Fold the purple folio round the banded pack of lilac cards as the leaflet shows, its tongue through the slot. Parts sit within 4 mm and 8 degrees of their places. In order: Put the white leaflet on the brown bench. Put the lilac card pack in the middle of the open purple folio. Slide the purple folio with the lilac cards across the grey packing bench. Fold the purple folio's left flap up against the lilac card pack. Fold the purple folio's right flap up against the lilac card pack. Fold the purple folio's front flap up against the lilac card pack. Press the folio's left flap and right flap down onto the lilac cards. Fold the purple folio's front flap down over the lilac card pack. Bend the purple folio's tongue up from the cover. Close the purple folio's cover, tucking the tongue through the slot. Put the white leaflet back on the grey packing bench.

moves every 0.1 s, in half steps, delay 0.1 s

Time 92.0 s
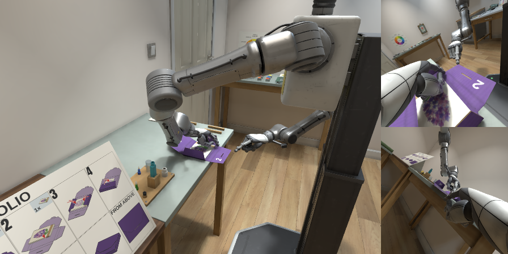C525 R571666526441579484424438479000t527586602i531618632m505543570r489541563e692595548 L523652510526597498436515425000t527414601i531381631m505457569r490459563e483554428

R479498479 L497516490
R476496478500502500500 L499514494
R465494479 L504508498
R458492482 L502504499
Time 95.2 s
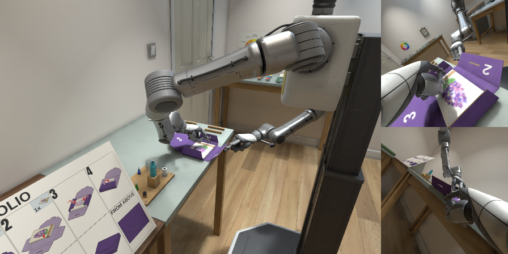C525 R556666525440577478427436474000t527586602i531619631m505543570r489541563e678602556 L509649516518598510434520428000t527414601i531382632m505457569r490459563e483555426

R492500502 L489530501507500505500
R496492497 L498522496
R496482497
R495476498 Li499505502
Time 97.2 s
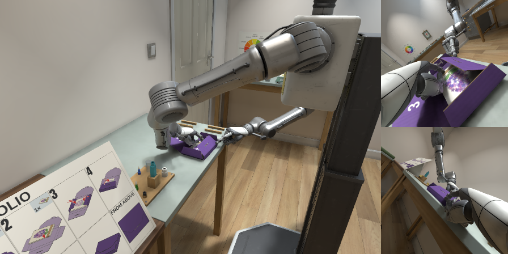C525 R547658530440576476429435471000t527586602i531623629m505543570r489541563e672602564 L504653519516597517434524429000t527414601i531379630m505457569r490459563e486562425

R499500498i498495502 Li500515505
R501500497i499495502
R515498495 Li500515505
R531494494501500497500i499494502
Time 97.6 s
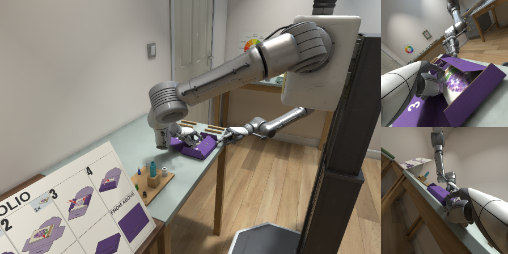C525 R547658529440576476429435471000t527586602i530622630m505543570r489541563e672602564 L504653519516597517434524429000t527414601i531380631m505457569r490459563e486562425

R539484512505500491500 L502506495
R536474534507500483500i499496502 L502500495i500515504
R513468560508500480500i501501500 L502496495
R484466574508500479500 L500490496i500514503
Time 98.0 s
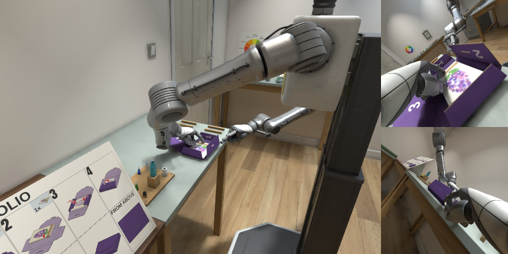C525 R554655532445580478426440470000t527586602i529616632m505543570r489541563e678597566 L505653519516597517434524429000t527414601i531381631m505457569r490459563e486562425

R453470569508500479500i501502499 L498478492500494500500
R438478552508500479500 L495462485503486496500i499508502
R443484529508500480500e435504540 L489440472506482495500i499497499
R458488514509502482500e447508523 L486424462507482497500i500490498
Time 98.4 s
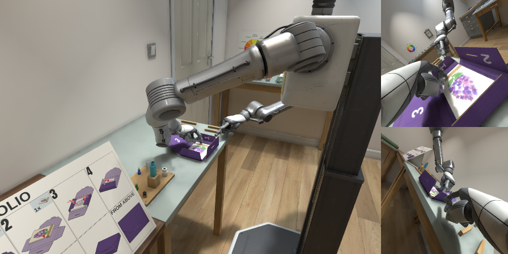C525 R547650546457589482418454467000t527586602i531618631m505543570r489541563e669592582 L504649518516597518437524426000t527414601i531395634m505457569r490459563e484558421

R479492501507502488500e466506512 L486424456509482496500i500488497
Re483502506 L488432457508482494500i500491498
R501498497 L492450464508482494500
L497464475508484494500
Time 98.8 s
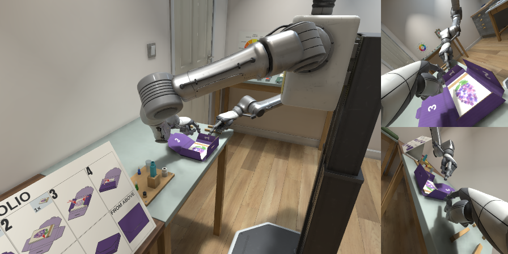C525 R541649548466593486413463466000t527586602i531618631m505543570r489541563e662592585 L501634510516595525448530420000t527414601i531383632m505457569r490459563e483551405

L499482485
hold
L500500500502500499500
L503500501
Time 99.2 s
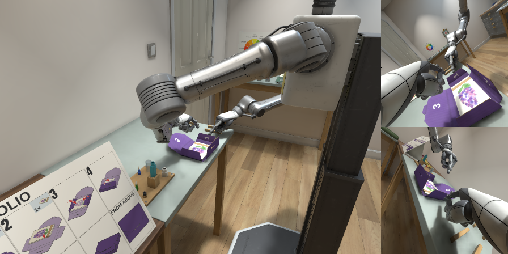C525 R541649548466593487414463466000t527586602i531618631m505543570r489541563e662593585 L500629507516594530455534418000t527414601i531381631m505457569r490459563e484550397

hold
hold
Lt498508509i498501500
Lt493530527i493503502m501500502r500499502
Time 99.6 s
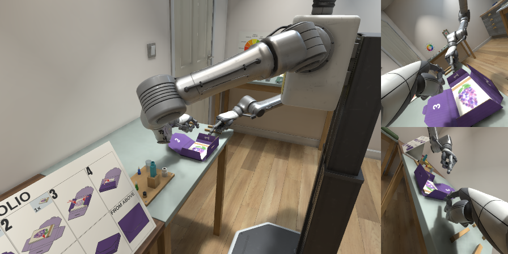C525 R541649548466593487414463466000t527586602i531618631m505543570r489541563e662593585 L500629507517594531455535418000t527414601i531381631m505457569r490459563e485551397

Lt487559534i490505502m501498505r500499504
Lt484583524i491505503m501496508r500498506
Lt489562510i492504502m501498507r499498506
Lt493543497m501498506
